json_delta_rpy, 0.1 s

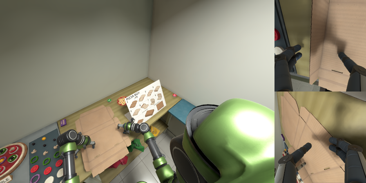R 528 -164 897, 52 36 -78, -55 -55 -63, 46, tips 0 -32 145, 12 31 146, -12 31 147. L 527 132 892, -1 23 -97, 1 -97 -23, 99, tips 0 58 145, 12 -58 147, -12 -57 147. Base. Head -33 41. Camera 104 -46 1699, 63 -41 -66, -54 -84 0

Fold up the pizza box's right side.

{"right": {"position": {"x": -0.4, "y": 0.0, "z": 0.2}}, "left": {"position": {"x": -0.4, "y": 0.0, "z": 0.2}}}
